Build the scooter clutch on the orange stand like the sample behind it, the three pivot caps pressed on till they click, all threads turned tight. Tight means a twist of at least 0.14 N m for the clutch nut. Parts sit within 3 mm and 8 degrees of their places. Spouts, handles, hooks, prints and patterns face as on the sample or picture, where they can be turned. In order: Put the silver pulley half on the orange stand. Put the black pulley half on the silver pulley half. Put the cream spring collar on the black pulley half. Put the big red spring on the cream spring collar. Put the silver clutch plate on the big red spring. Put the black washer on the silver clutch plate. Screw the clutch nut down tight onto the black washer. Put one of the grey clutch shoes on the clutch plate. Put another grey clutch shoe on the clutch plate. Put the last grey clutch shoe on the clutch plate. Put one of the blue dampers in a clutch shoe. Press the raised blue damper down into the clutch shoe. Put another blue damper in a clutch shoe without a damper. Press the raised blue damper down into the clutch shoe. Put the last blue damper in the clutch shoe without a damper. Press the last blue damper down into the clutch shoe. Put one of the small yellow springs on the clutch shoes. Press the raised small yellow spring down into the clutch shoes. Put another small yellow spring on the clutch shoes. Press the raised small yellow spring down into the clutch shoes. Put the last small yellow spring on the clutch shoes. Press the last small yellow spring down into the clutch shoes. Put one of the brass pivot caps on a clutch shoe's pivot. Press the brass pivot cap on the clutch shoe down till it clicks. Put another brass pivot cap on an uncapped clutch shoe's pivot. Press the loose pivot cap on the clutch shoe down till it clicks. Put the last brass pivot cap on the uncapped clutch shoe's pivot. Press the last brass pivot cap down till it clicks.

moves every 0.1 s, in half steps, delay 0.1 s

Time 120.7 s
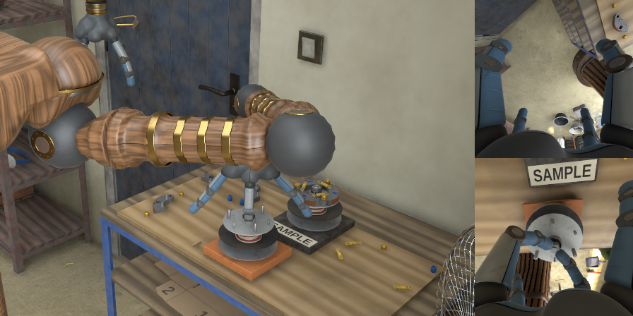C525 R513690579500600500483501401015t500484662i636500665m500518662r368500669e526598477 L406644699500600500586500449195t500610679i610500679m500390679r390500679e303591688

R498498501500588500500i492500505
R496498502500592500500i492500505r502500501
R496496502500592500500i492500505r505500503e503496507
R498498501500590500500i491500505r506500503
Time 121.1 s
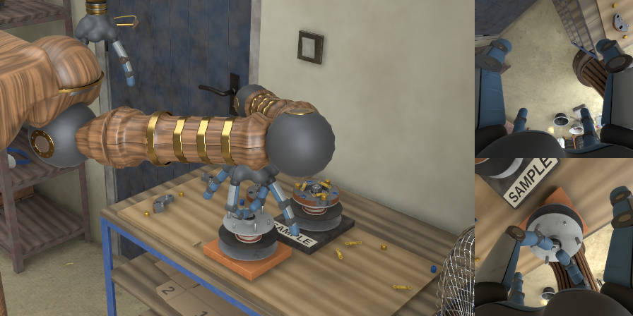C525 R513690579500600500425500434015t500484662i626500672m501518662r371500671e527597477 L406644699500600500586500449195t500610679i610500679m500390679r390500679e303590688

R497498499500590500500e502496510
R496498500500592500500i495500502m499492495r504500502
R496498502502592499500i496500502r505500502e501496508
R496496502502592499500
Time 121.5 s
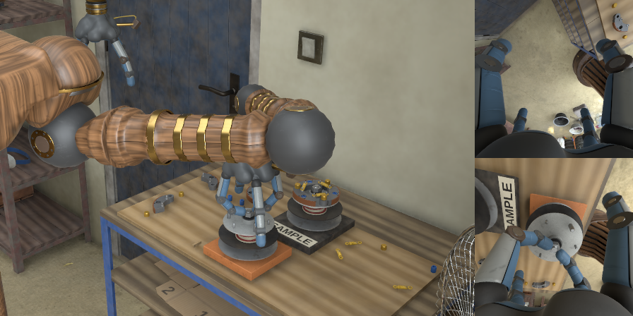C525 R513690578500600500400500499015t500483662i618500676m501518662r377500674e526596477 L406644699500600500586500449195t500610679i610500679m500390679r390500679e303590688

R496496502500592500500i498500501r505500502
R498498501500590500500r504500502e504498509
R498498501500590500500
R498498501500592500500e503496512
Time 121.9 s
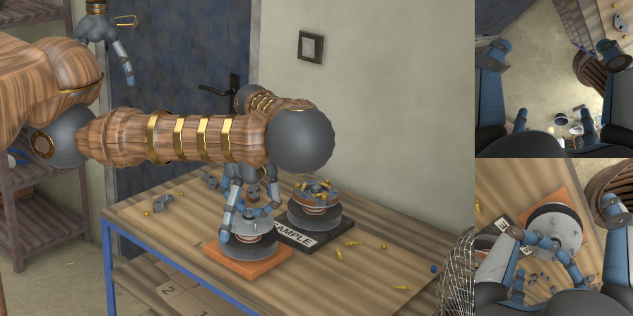C525 R513689578501600500423500564015t500483662i616500677m501518662r383500676e526596478 L406644699500600500586500449195t500610679i610500679m500390679r390500679e303590688

R498498501500592500500
R498498501500592500500e502494506
R498498501502592499500
R498498501502590499500
